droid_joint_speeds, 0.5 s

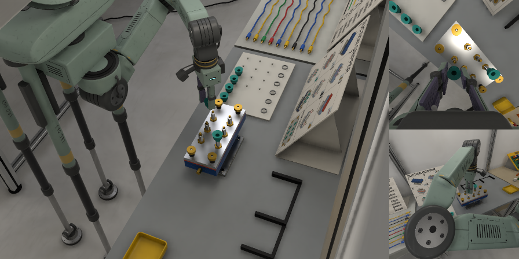R joints -89 112 59 123 54 102 84, 531 108 1021, 0 0 -100, 79 -62 -1, 27. Torso joints 605. Base. Camera 1073 -720 2029, -39 53 -75, 85 52 -8

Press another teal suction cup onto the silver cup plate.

[0.41, 0.08, 0.04, 0.02, -0.04, -0.10, -0.42, 0.84, 0.002, 0.000, 0.000, 0.000]
